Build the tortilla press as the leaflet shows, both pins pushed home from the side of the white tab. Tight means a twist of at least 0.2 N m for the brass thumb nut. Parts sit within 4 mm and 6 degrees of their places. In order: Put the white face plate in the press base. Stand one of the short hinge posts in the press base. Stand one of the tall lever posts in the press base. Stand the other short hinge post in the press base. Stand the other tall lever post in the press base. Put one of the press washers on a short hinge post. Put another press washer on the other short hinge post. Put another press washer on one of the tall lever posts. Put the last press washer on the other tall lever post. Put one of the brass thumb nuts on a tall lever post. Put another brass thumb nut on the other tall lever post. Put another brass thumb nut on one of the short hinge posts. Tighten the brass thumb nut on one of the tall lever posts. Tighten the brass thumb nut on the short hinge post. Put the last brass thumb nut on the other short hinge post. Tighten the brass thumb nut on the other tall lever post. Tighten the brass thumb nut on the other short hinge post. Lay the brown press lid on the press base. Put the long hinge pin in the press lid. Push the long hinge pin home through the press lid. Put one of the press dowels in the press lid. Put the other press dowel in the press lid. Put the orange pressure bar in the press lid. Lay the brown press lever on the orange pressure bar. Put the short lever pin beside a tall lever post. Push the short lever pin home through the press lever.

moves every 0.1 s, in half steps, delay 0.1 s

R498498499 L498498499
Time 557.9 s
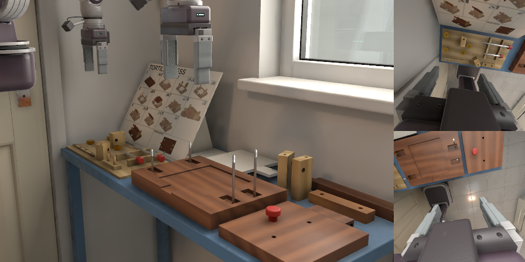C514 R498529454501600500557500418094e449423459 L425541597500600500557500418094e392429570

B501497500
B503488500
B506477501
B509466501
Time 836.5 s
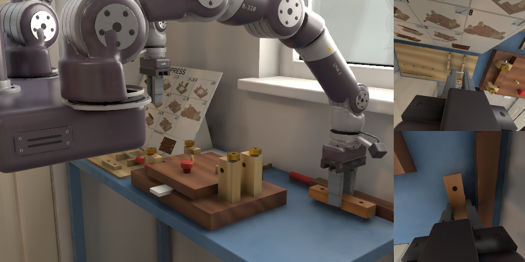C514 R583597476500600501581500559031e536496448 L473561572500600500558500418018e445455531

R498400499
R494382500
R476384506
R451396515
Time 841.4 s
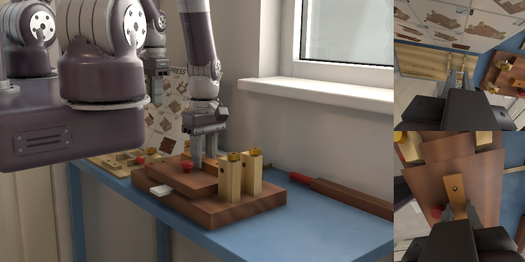C514 R507587502500600501582500558031e494470469 L473561572500600500558500418018e445455532

hold
R499498497500500500510
R499498497500500500507
hold
hold
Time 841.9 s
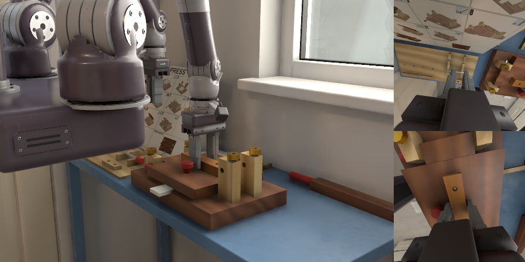C514 R507587502500600500582500558038e494470469 L473561572500600500558500418018e445455532

R501496498
R501486498
R501472498
R500458496
R500446496
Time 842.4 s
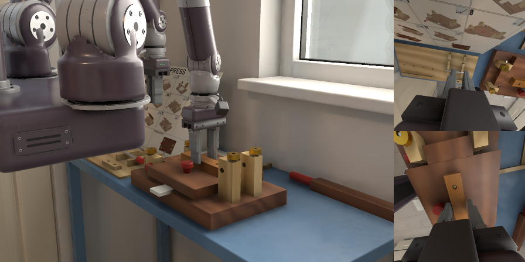C514 R508581502500600501582500558038e493465467 L473561572500600500558500418018e445455532

R501430498
R508418495500500500503
R542428475501502498500
R577448455503502497500
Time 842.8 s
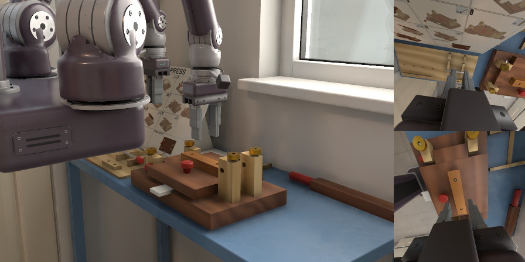C514 R511565500501600501582499557041e492455459 L473561572500600500558500418018e445455532

R598472441504502495500
R605490438505502493504
R606498436504500491500
R607500434504500491503
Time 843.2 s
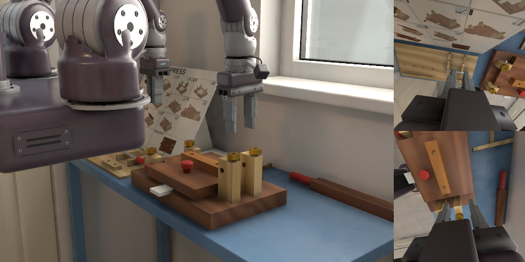C514 R534562487505600505582493556045e502452449 L473561572500600500558500418018e445455532

R608500437504502491500
R608500437504502491503
R608500437504502491500
R611502435504502489500
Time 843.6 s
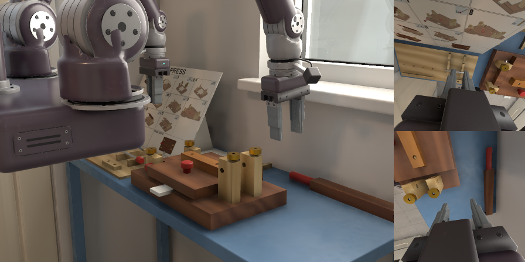C514 R558562474510599509582487555051e513454441 L473561572500600500558500418018e445455532

R609508439504502489500
R607520451504502491503
R599548478
R586574510501500496500
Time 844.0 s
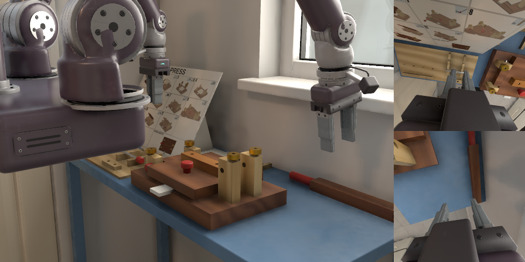C514 R581567465515598512582481554054e526464436 L473561572500600500558500418018e445455532

R575590529
R561592536
R550584536
R542568531
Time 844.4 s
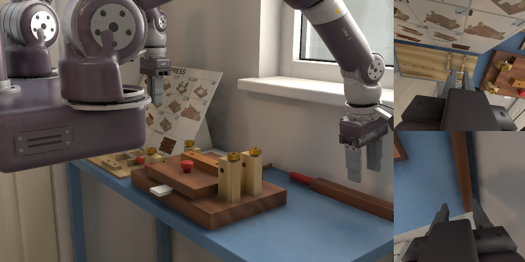C514 R595587472515598511582481554054e537488442 L473561572500600500558500418018e445455531

R529548520
R517532511
R509514505
hold
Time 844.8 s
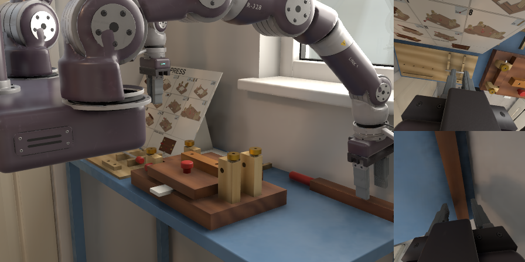C514 R600594475516598512582481554054e539499443 L473561572500600500558500418018e445455531

hold
hold
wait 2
R496498500
hold
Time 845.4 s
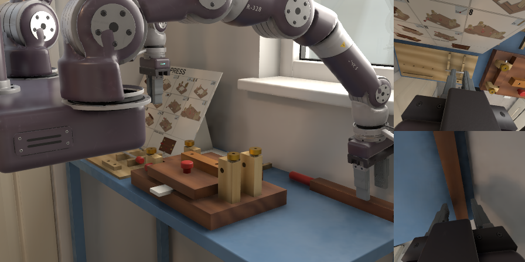C514 R600594475516598512582480554054e539499443 L473561572500600500558500418018e445455531

R498498499
hold
hold
R497514501501502498500
R498530506
